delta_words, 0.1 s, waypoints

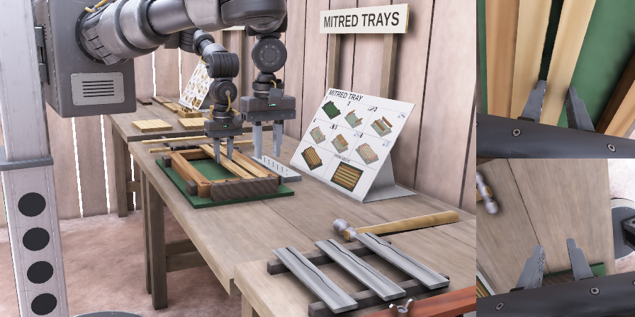R 64 247 976, 1 100 0, -94 1 -33, 32. L -45 373 1391, 0 100 0, -93 0 -37, 29. Base. Camera 434, 0 26 97, 100 0 0

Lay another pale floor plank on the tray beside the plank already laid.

R right 1 away 1 tipaway 0 L left 1 down 2 tipaway 0 open 3 B500500500
